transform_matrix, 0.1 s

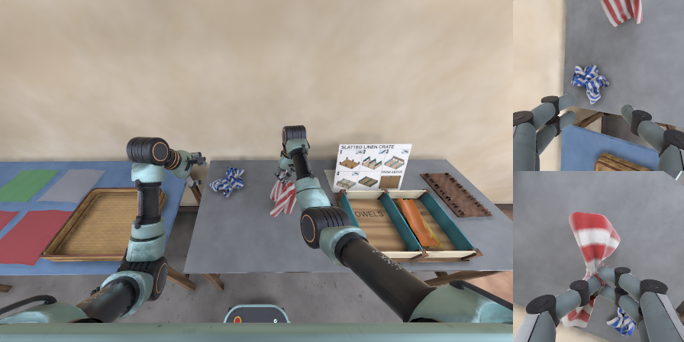R 623 -130 294, -1 1 -100, -53 85 1, 0, tips 0 -6 143, 12 7 145, -12 7 145. L 561 211 407, 46 -24 -86, -88 0 -47, 52, tips 0 35 145, 12 -34 146, -12 -34 147. Base. Head 0 48. Camera 131 0 892, 67 0 -74, 0 -100 0
right matrix: -0.851 -0.526 -0.006 0.623 -0.526 0.851 0.005 -0.130 0.002 0.007 -1.000 0.294; gripper: 0.000; thumb: 0.000 -0.006 0.143; index: 0.012 0.007 0.145; middle: -0.012 0.007 0.145
left matrix: -0.112 -0.882 0.458 0.561 -0.971 -0.002 -0.241 0.211 0.213 -0.472 -0.856 0.407; gripper: 0.052; thumb: 0.000 0.035 0.145; index: 0.012 -0.034 0.146; middle: -0.012 -0.034 0.147
base: 0.000 0.000 0.000
head: -0.001 0.838

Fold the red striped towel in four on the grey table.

right matrix: -0.796 -0.606 -0.002 0.628 -0.606 0.796 0.005 -0.124 -0.002 0.006 -1.000 0.295; thumb: 0.000 0.016 0.128; index: 0.012 -0.012 0.135; middle: -0.012 -0.012 0.135
left matrix: -0.112 -0.882 0.458 0.561 -0.971 -0.002 -0.241 0.212 0.213 -0.472 -0.856 0.407; gripper: 0.053; thumb: 0.000 0.036 0.145
